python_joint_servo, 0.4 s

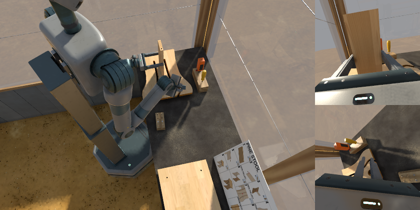R joints -13 -1 2 135 4 -86 69, 461 -233 959, 58 5 -81, -76 -33 -56, 20. L joints -5 17 -29 85 4 18 8, 563 85 896, 87 -50 0, -50 -87 0, 100. Torso joints 932. Base. Camera -110 -730 2099, 29 39 -88, 75 -66 -5
right.servo_j([-0.226, -0.010, 0.035, 2.348, 0.075, -1.506, 1.198])
right.gripper.move(0.020)
left.servo_j([-0.095, 0.299, -0.509, 1.479, 0.076, 0.322, 0.137])
left.gripper.move(0.100)
torso.move(0.932)
base.move(0.000, 0.000, 0.000)

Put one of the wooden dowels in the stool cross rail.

right.servo_j([-0.463, 0.072, -0.070, 2.334, 0.075, -1.315, 1.039])
left.servo_j([-0.091, 0.296, -0.511, 1.468, 0.076, 0.327, 0.137])
left.gripper.move(0.090)
